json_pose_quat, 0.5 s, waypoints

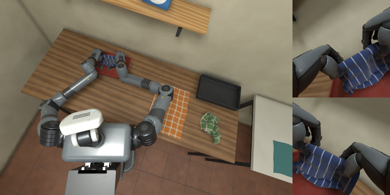R 702 -13 135, 44 19 -88, 90 -3 44, 15, tips 16 25 124, 24 55 125, 6 57 126, -13 40 65. L 706 101 135, 42 -24 -87, -90 2 -44, 11, tips 17 -30 124, 24 -58 125, 6 -58 125, -13 -40 65. Base. Camera 16 -136 1146, 33 -10 -94, 1 -99 11
{"right": {"position": [0.702, -0.013, 0.135], "rotation": [0.091, 0.680, 0.690, 0.230], "gripper": 0.015, "thumb": [0.016, 0.025, 0.124], "index": [0.024, 0.055, 0.125], "middle": [0.006, 0.057, 0.126], "ring": [-0.013, 0.040, 0.065]}, "left": {"position": [0.706, 0.101, 0.135], "rotation": [0.076, -0.657, 0.711, -0.238], "gripper": 0.011, "thumb": [0.017, -0.030, 0.124], "index": [0.024, -0.058, 0.125], "middle": [0.006, -0.058, 0.125], "ring": [-0.013, -0.040, 0.065]}, "base": [0.000, 0.000, 0.000]}

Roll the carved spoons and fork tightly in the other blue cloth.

{"right": {"position": [0.721, 0.004, 0.148], "rotation": [0.093, 0.686, 0.685, 0.229], "gripper": 0.000, "thumb": [0.016, 0.030, 0.123], "index": [0.024, 0.053, 0.124], "middle": [0.006, 0.055, 0.125]}, "left": {"position": [0.726, 0.117, 0.149], "rotation": [0.075, -0.651, 0.717, -0.238], "gripper": 0.008, "thumb": [0.017, -0.032, 0.123], "index": [0.025, -0.056, 0.124], "middle": [0.006, -0.057, 0.125]}}
